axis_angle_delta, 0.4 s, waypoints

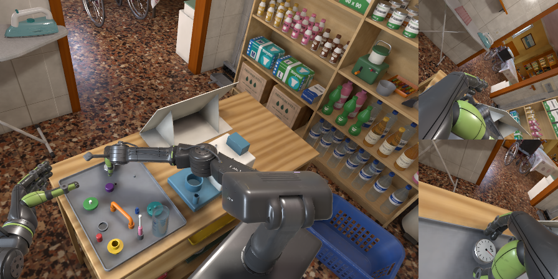R 707 -108 34, 8 10 -99, 85 -52 2, 56, tips 15 12 124, 24 83 126, 6 82 125, -10 41 66, -21 39 59. L 483 163 432, 7 -100 0, -97 -7 25, 96, tips 15 12 123, 21 -106 124, 4 -106 125, -13 -107 122, -28 -104 102. Base. Camera -7 330 1060, 38 -60 -71, -75 -65 15

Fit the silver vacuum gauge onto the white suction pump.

right position: 0.0 0.0 0.0; gripper: 4.4; thumb: 0.0 0.6 0.0; index: 0.0 -0.8 0.0; middle: 0.0 -0.8 0.0; ring: 0.0 0.0 -0.1; little: 0.0 0.1 -0.1
left position: 0.0 0.0 0.0
base: 0.0 0.0 0.0
